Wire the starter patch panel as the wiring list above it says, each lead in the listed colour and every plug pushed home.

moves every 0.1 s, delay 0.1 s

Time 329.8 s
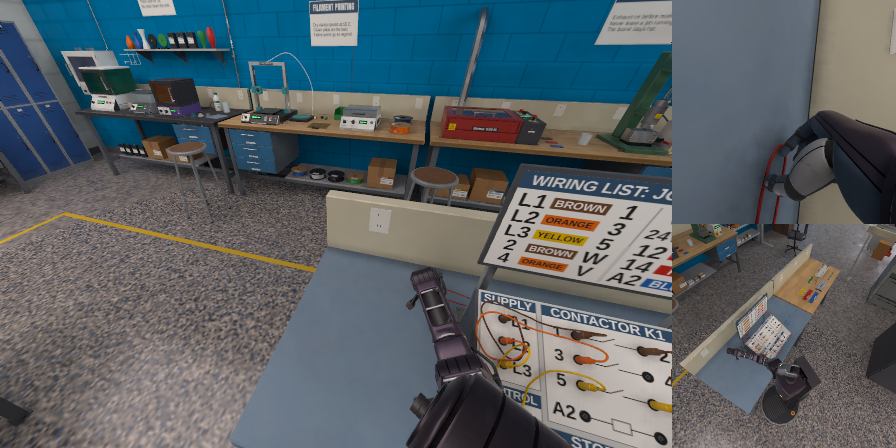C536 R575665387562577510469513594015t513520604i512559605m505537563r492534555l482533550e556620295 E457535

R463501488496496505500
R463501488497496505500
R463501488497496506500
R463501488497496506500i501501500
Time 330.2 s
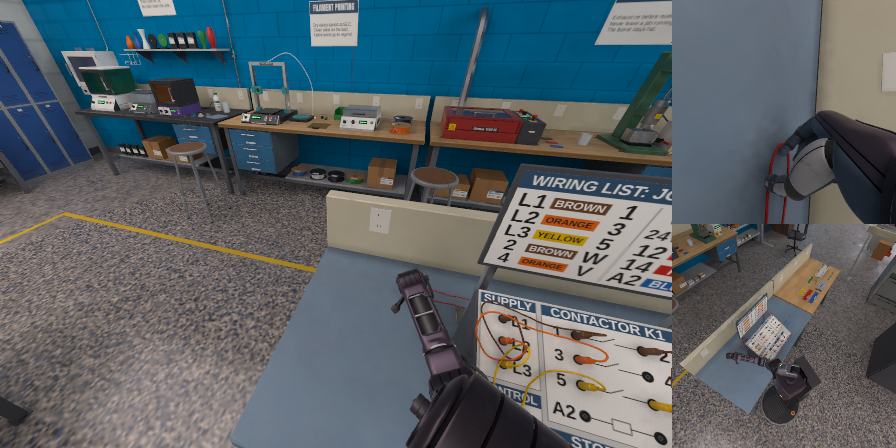C536 R561665383557582511463514592015t513520604i513559605m505537563r492534555l482533550e553624291 E457535

R463501488497496505500
R463502488497496505500
R462502488496496506500i500501501
R460501488496496506500
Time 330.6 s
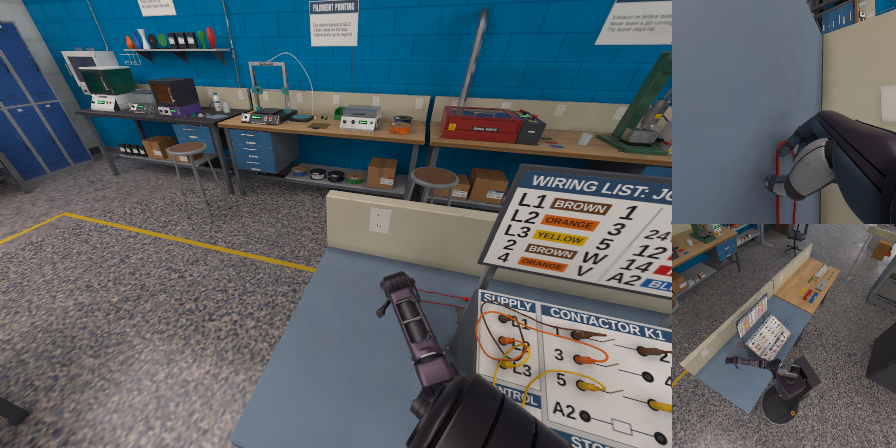C536 R547665378551586511458514589014t513520604i513556605m505537563r492534555l482533550e549627289 E457535

R456501488497496506500i500507502
R457501489497496505500i500507501e481506495
R461502489497496506500i500506501
R463502489497496506500
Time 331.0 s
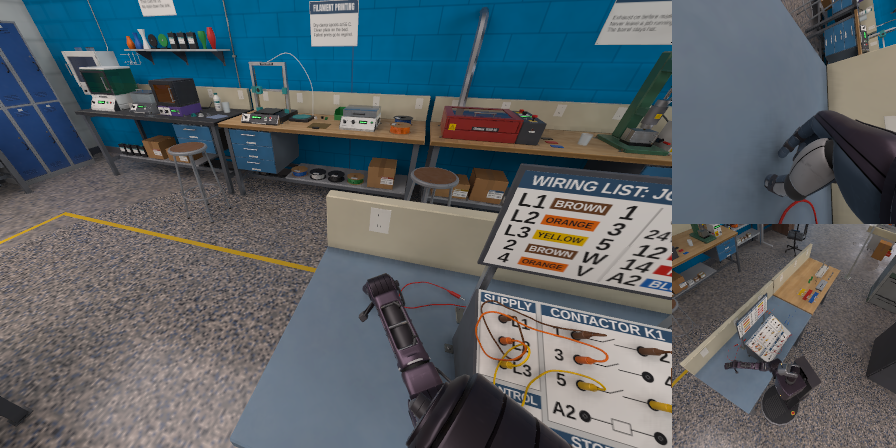C536 R532665374544589510452514587014t513520604i513557605m505537563r492534555l482533550e543629287 E457535

R464502488497496506500
R463503488496496505500i501504500
R465503489497496505500
R471503490497497504500
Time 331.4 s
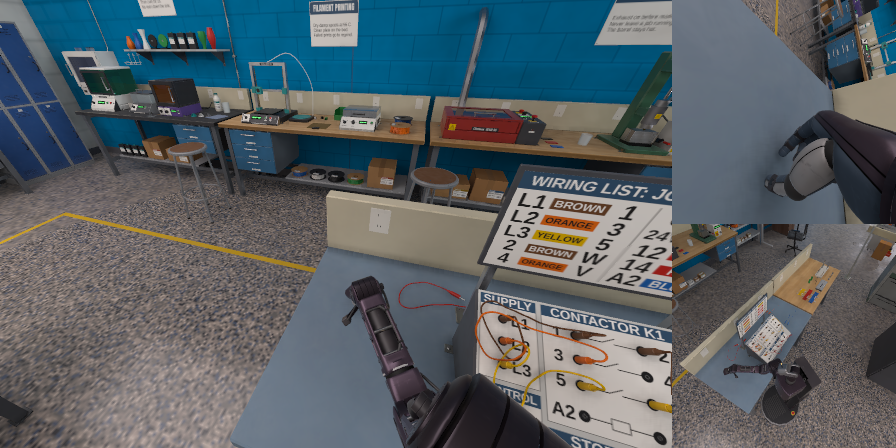C536 R517665369536593509447513584015t513521604i512559606m505537563r492534555l482533550e536631285 E457535

R482499493498498503500
R494493497
R501485500
R503477501i499498500
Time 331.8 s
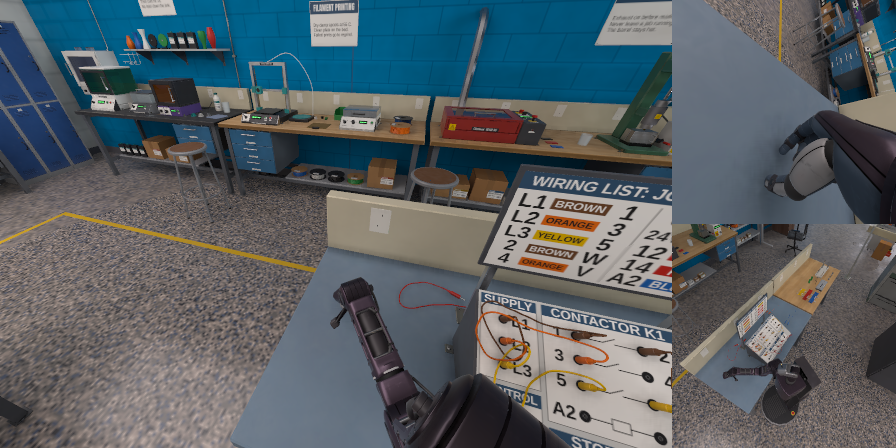C536 R510664366532594508444512582016t513520604i513562606m505537563r492534555l482533550e534631284 E457535

R502479500i499497500
R500488499i499497500
hold
hold
